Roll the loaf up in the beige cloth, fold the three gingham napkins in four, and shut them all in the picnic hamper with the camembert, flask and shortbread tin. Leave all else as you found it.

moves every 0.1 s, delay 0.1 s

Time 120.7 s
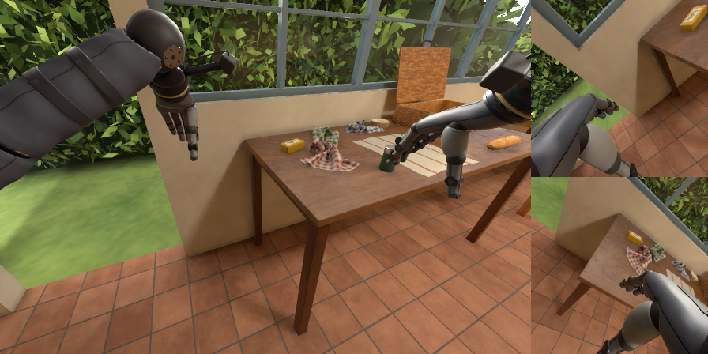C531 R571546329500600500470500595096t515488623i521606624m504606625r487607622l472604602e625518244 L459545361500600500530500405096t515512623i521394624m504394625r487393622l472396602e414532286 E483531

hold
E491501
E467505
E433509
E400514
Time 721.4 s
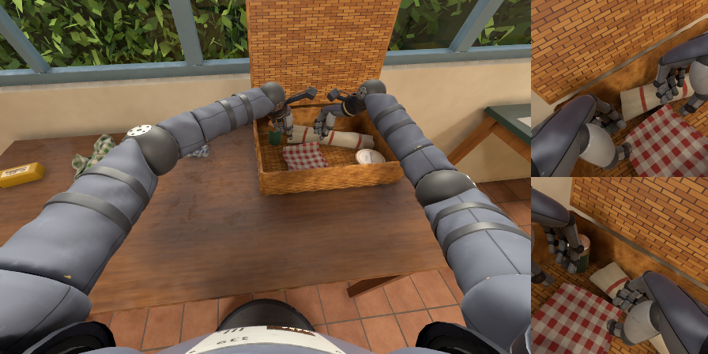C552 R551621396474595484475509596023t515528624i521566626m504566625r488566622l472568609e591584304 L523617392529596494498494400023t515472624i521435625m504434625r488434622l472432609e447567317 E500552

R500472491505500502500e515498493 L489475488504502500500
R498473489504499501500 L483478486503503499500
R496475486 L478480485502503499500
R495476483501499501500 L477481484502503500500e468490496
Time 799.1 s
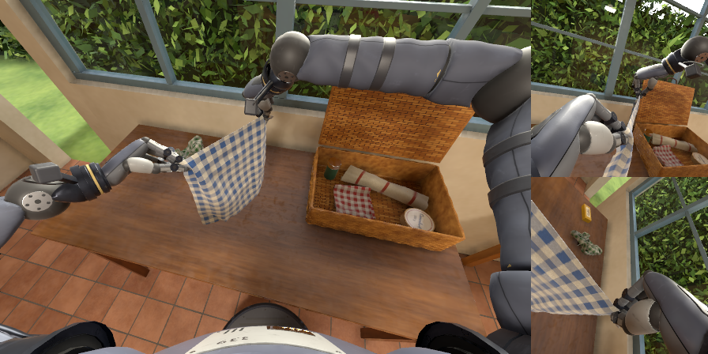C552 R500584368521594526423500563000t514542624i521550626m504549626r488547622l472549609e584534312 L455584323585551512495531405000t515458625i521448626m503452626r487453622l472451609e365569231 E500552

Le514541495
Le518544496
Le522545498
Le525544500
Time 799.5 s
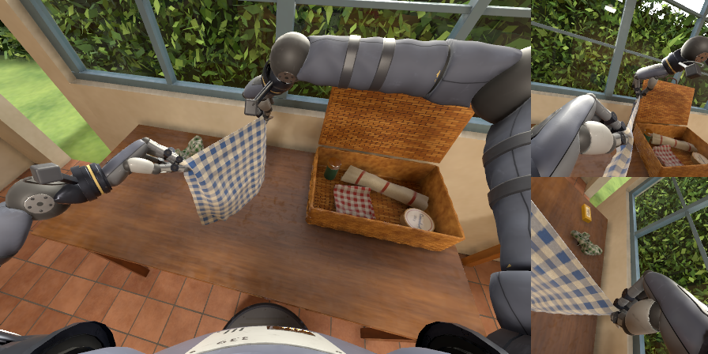C552 R500584368521594526423500563000t514542624i521550626m504549626r488547622l472549609e584534312 L455584323585551512495531405000t515458625i521448626m503452626r487453622l472451609e371587229 E500552

Le523537502
hold
hold
hold
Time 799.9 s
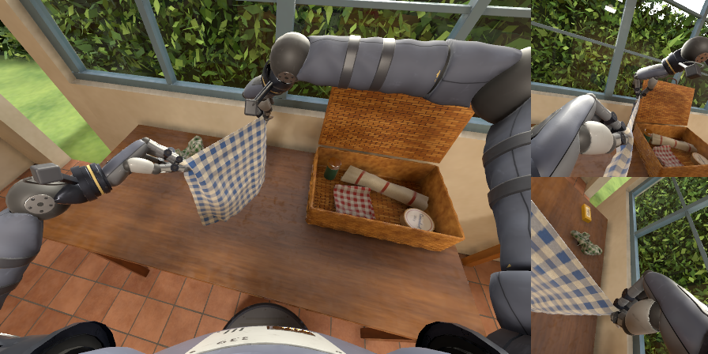C552 R500584368521594526423500563000t514542624i521550626m504549626r488547622l472549609e584534312 L455584323586550512495531405000t515458625i521448626m503452626r487453622l472451609e379601229 E500552

hold
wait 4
R500503500e499502500 L500503500e501505500
R500509500e499509500 L500510500e501511500
R500517500e500517500 L500517500e501518499
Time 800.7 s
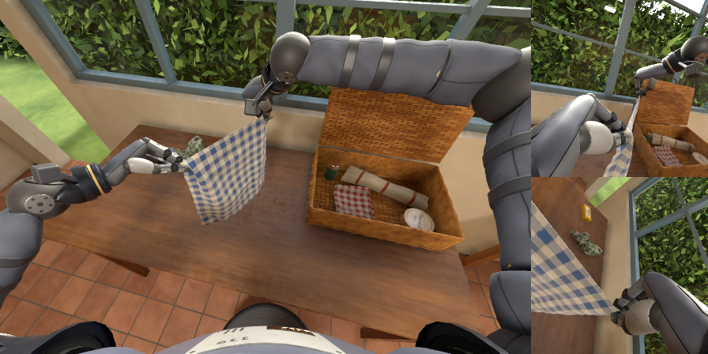C552 R500584368521594526423500563000t514542624i521550626m504549626r488547622l472549609e584534312 L455584323585551512495531405000t515458625i521448626m503452626r487453622l472451609e379601229 E500552

R500524500e500522500 L500523500e502522498
R500525500e500523500 L500525500e502523498
R500523500e500522500 L500523500e501522499
R500521499e500521500 L500521500e500521499
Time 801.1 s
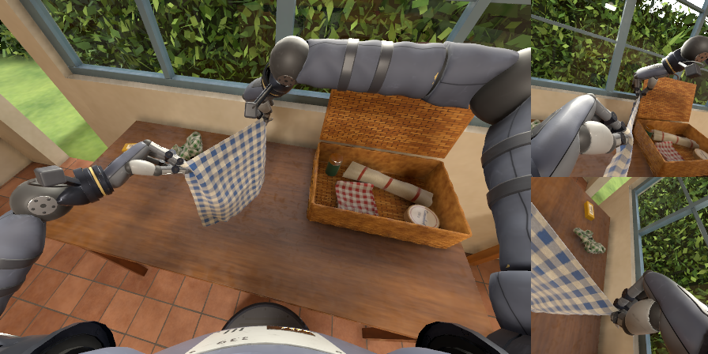C552 R500585368521594526423500563000t514542624i521550626m504549626r488547622l472549609e584535313 L455586323585551512495531405000t515458625i521448626m503452626r487453622l472451609e380602229 E500552

R500520499e500520500 L500520499e500520500
R501520500e500521500 L500520500e500520500
R501519500e500520500 L500519500e499519500
R500514500e500517499 L500514500e498517502
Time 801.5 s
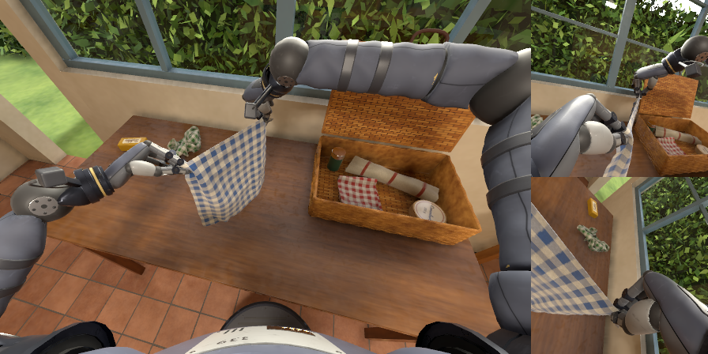C552 R500586368521594526423500563000t514542624i521550626m504549626r488547622l472549609e584535313 L455586323585551512495531405000t515458625i521448626m503452626r487453622l472451609e380602229 E500552

R500506500e499509499 Le497510503
hold
hold
hold
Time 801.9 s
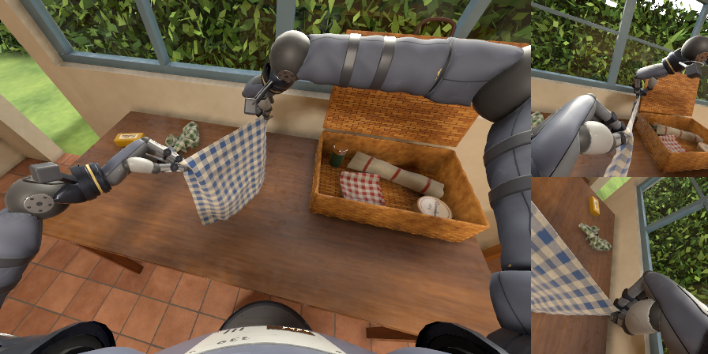C552 R500583368521594526423500563000t514542624i521550626m504549626r488547622l472549609e584534312 L455584323585551512495531405000t515458625i521448626m503452626r487453622l472451609e379601229 E500552

hold
R500501500
hold
R502501497 L503501498498500502500
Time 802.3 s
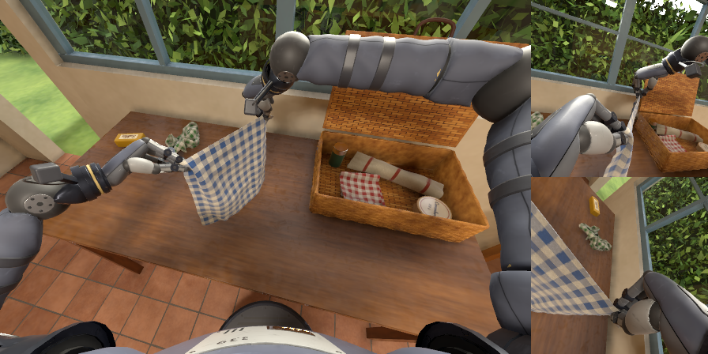C552 R500584368521594526423500563000t514542624i521550626m504549626r488547622l472549609e584534312 L455584323585551512495531405000t515458625i521448626m503452626r487453622l472451609e379601229 E500552

R505502495 L505502495496501505500
R507503495 L507502494496501507500
R506504495 L507502495496501507500
R505504494 L506502496496501506500
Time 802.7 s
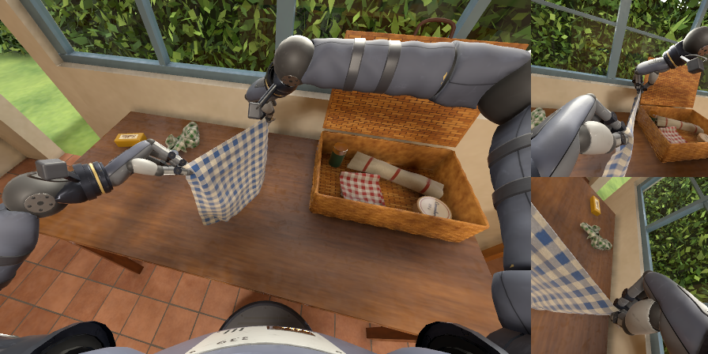C552 R502585366521594527423500564000t514542624i521550626m504549626r488547622l472549609e586534312 L457585321581557508491526404000t515458625i521448626m503452626r487453622l472451609e377597231 E500552

R505504494 L505502496496500506500
R506503495 L506502495495500507500
R506503494 L507502494495501507500
R506503495 L507502495496501506500
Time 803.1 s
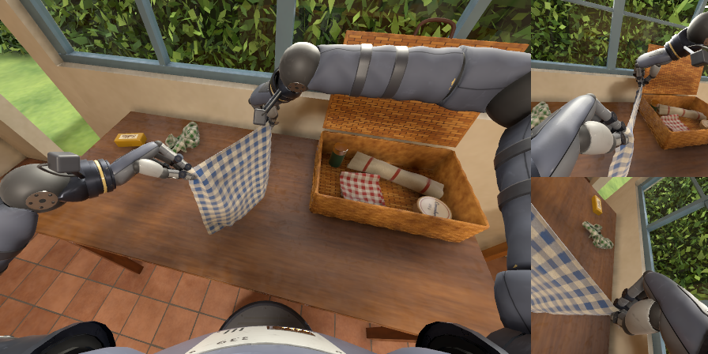C552 R504586364521594527423500563000t514542624i521550626m504549626r488547622l472549609e589535311 L460586319576565503489518402000t515458625i521448626m503452626r487453622l472451609e373592236 E500552

R506503495500500499500 L506502495496501506500
R506503494 L506502495496501507500
R505504495 L505502496496500507500
R502507498 L503505498497500506500
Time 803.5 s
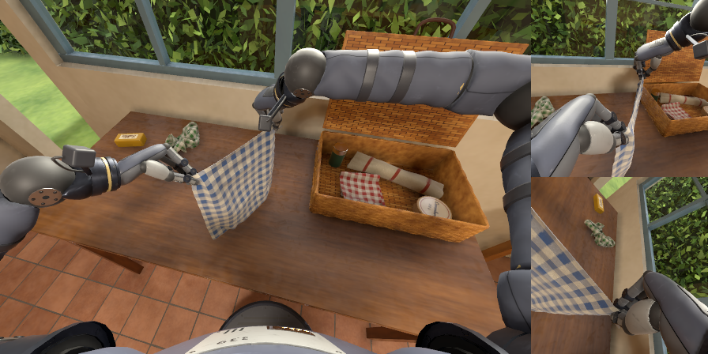C552 R507587362522594527423500563000t514542624i521550626m504549626r488547622l472549609e592535310 L462588317569572498486511402000t515458625i521448626m503452626r487453622l472451609e370586241 E500552

R499510501 L500509501498500506500
R498511502 L498511502499500506500
R498511502 L498511502499500505500
R498511502 L499511502499500505500
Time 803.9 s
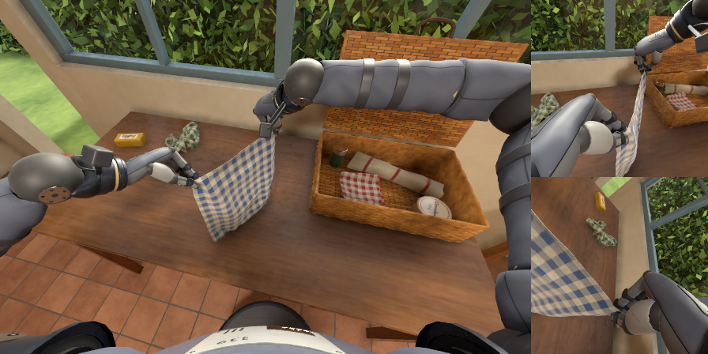C552 R506591362522594526423500564000t514542624i521550626m504549626r488547622l472549609e591537310 L462591317563578496486507401000t515458625i521448626m503452626r487453622l472451609e370584245 E500552

R497512502 L499511503500499506500
R495510505 L496509505500499505500
R493508507 L493507507499500504500
R491507508 L491507508499500504500
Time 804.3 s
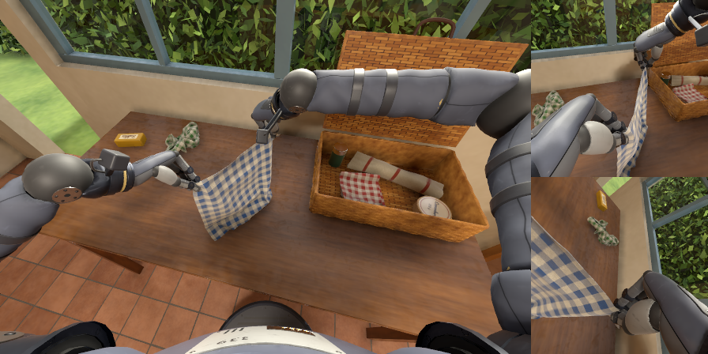C552 R504596364522594527423500563000t514542624i521550626m504549626r488547622l472549609e590540311 L460596319557582496486505401000t515458625i521448626m503452626r487453622l472451609e370585247 E500552

R491507508e490501504 L491507508499500504500
R491506508 L492506508499500503500
R492506508 L493506508499500503500
R492507508 L492506509499500503500
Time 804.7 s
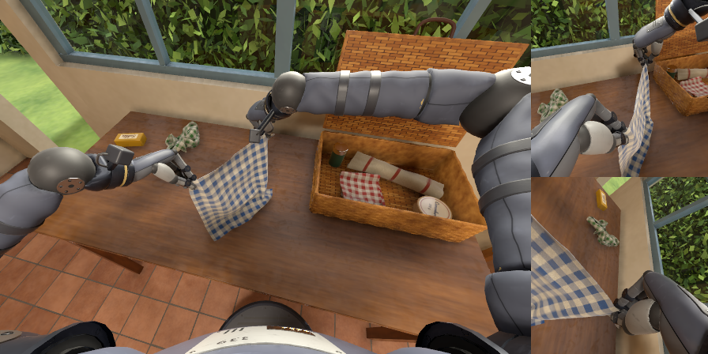C552 R501599367522594526423500564000t514542624i521550626m504549626r488547622l472549609e585541313 L457599322552585494486502401000t515458625i521448626m503452626r487453622l472451609e371585249 E500552

R492507509 L492507509499500504500
R491507508 L492507508499500504500
R491507508 L492506508500500503500
R492507508501499501500 L492508508500500502500
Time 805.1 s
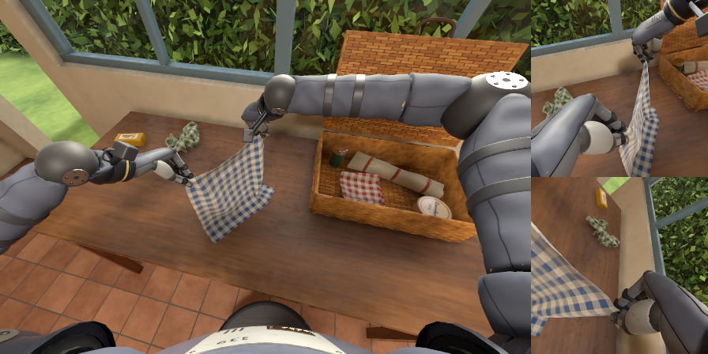C552 R497602371522594526423500564000t514542624i521550626m504549626r488547622l472549609e581543315 L453602326548588493485500401000t515458625i521448626m503452626r487453622l472451609e371585251 E500552

R492509508 L493509508500500502500
R492510508501500501500 L493509508501499502500
R492510508 L492509508
R492509508501500501500 L491510507501500501500
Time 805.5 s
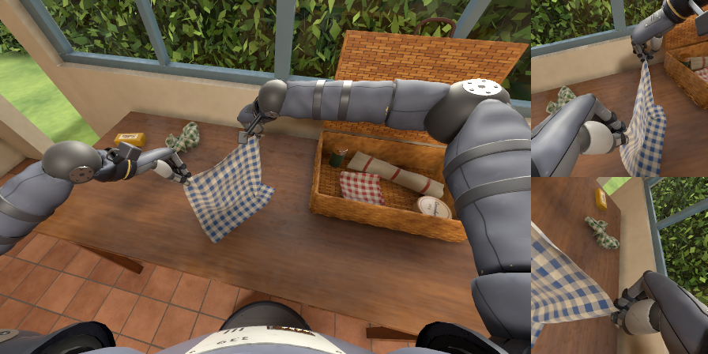C552 R493606374521594527423499563000t514542624i521550626m504549626r488547622l472549609e577546316 L450606329545589494486501401000t515458625i521448626m503452626r487453622l472451609e371586251 E500552

R492509507 L492509507501500501500
R493509508 L492509508501500502500
R492509508501500501500 L492510508
R492510508 L492510508
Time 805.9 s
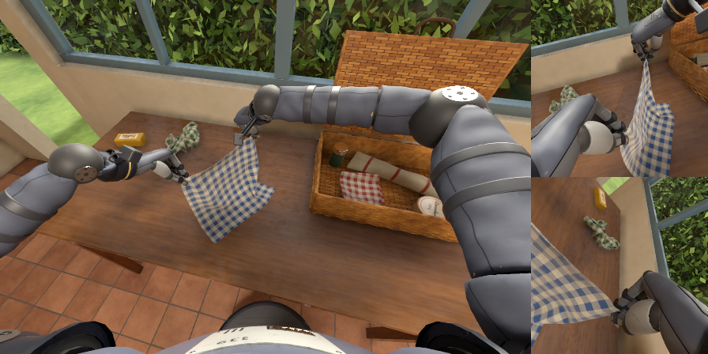C552 R490610378520594528422498563000t514542624i521550626m504549626r488547622l472549609e572550317 L446610333544590495486501401000t515458625i521448626m503452626r487453622l472451609e371586250 E500552

R492510508501500501500 L492510508501500501500
R492509508 L492509508501500502500
R492510507501500501500 L492509507
R492510507e489504501 L492509508501500501500
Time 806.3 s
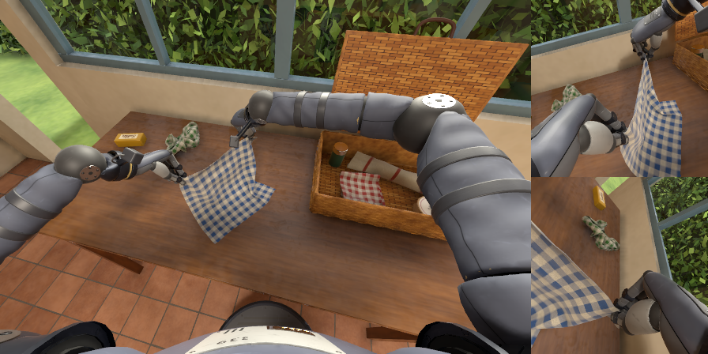C552 R486614381519594529423496563000t514542624i521550626m504549626r488547622l472549609e568553318 L442614336542591496485502401000t515458625i521448626m503452626r487453622l472451609e372587250 E500552

R493509508502500500500 L492510508501499501500
R492508508502500501500 L492509508501499502500
R492510508 L493509507
R492510508 L493509508501500501500
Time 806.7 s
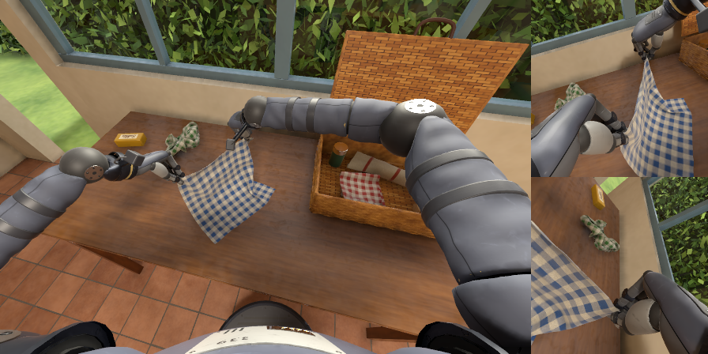C552 R483619385518594530423494563000t514542624i521550626m504549626r488547622l472549609e563555319 L439619340540591497486503401000t515458625i521448626m503452626r487453622l472451609e373588250 E500552

R492509508501500501500 L492510508501500501500
R492509507 L492509507501500502500
R492509507 L492509507
R492509508501500501500 L492509508501500501500
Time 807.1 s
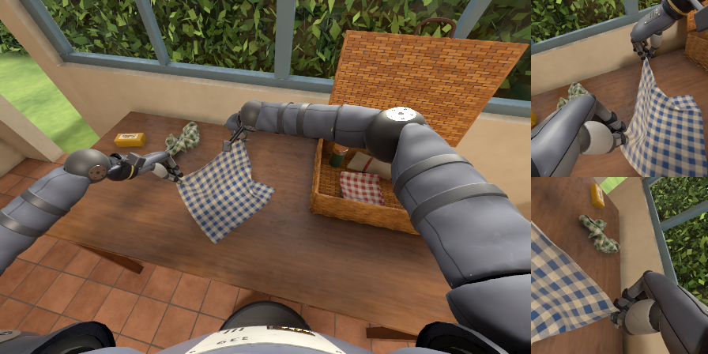C552 R479623388517594531423493563000t514541624i521550626m504549626r488547622l472549609e558559318 L435623343539592498486504401000t515458625i521448626m503452626r487453622l472451609e373590251 E500552

R492510508 L492510508501500501500
R492510508501499501500 L492510508501500502500
R492509508 L492509508
R492509508502500501500e486515497 L492509508
